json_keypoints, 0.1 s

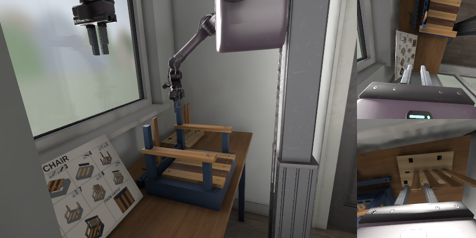R 443 -473 229, 0 0 -100, -19 -98 0, 40. L 456 189 578, 0 0 -100, -100 8 0, 22. Base. Camera 57 740 546, 29 -91 -29, -96 -28 -7
{"right": {"points": [443.6, -473.0, 348.7, 448.9, -443.5, 228.7, 437.3, -502.2, 228.7]}, "left": {"points": [455.6, 189.4, 697.8, 434.7, 190.7, 577.8, 477.1, 187.4, 577.9]}, "base": [0.0, 0.0, 0.000]}

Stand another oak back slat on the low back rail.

{"right": {"points": [443.8, -473.1, 348.6, 449.2, -443.6, 228.6, 437.3, -502.2, 228.6]}, "left": {"points": [456.1, 189.5, 697.7, 435.2, 190.5, 577.6, 477.6, 187.2, 577.8]}, "base": [-0.1, 0.0, 0.000]}
